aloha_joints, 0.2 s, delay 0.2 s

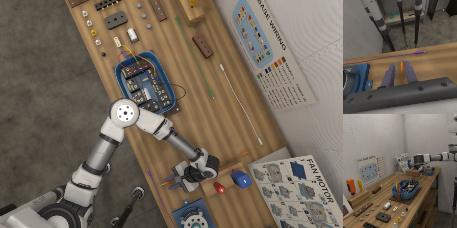R joints -15 93 107 108 -132 -94 -63, 458 -216 903, -69 32 -65, 42 91 -1, 27. Torso joints 671. Base. Camera 621 -109 1943, 8 5 -100, 58 -82 0
[-0.254, 1.615, 1.875, 1.881, -2.312, -1.641, -1.094, 0.24, 0.671, 0.000, 0.000, 0.000]

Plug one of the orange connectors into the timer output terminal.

[-0.243, 1.584, 1.898, 1.884, -2.276, -1.611, -1.099, 0.24, 0.671, 0.000, 0.000, 0.000]
